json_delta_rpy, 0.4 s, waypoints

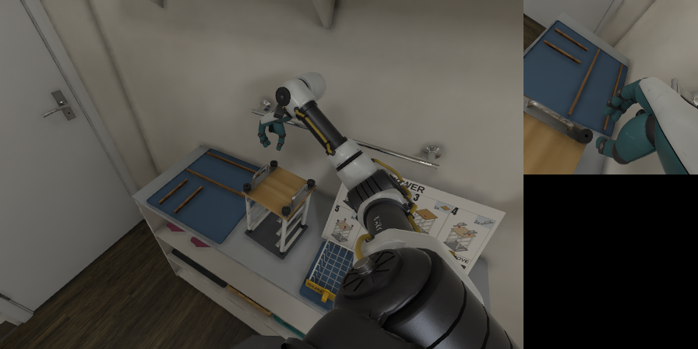R 488 -520 326, -7 0 -100, 98 16 -7, 30, tips 15 25 124, 23 69 125, 7 69 125, -10 40 66, -21 39 59. Base. Head -43 43. Camera 48 -64 786, 54 -50 -68, -68 -73 0

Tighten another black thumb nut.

{"arm": {"position": {"x": 4.5, "y": 2.3, "z": -0.9}, "rotation": {"roll": -0.1, "pitch": 0.2, "yaw": 0.0}, "thumb": {"thumb_x": 0.1, "thumb_y": -0.2, "thumb_z": 0.0}, "index": {"index_x": 0.0, "index_y": 0.1, "index_z": 0.0}, "middle": {"middle_x": 0.0, "middle_y": -0.7, "middle_z": 0.0}, "ring": {"ring_x": 0.0, "ring_y": 0.0, "ring_z": -0.1}, "little": {"little_x": 0.8, "little_y": -0.1, "little_z": -0.4}}, "head": {"pan": 0.1, "tilt": -0.1}}
